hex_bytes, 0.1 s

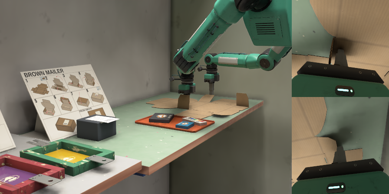R 400 372 2273, 2 100 1, 59 -2 80, 0. L 224 403 2039, -1 100 -1, 59 1 80, 0. Base. Camera 418, 0 17 99, 100 0 0

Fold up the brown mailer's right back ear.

80272F7A1800800800FFD800800800800800800FFF800800800
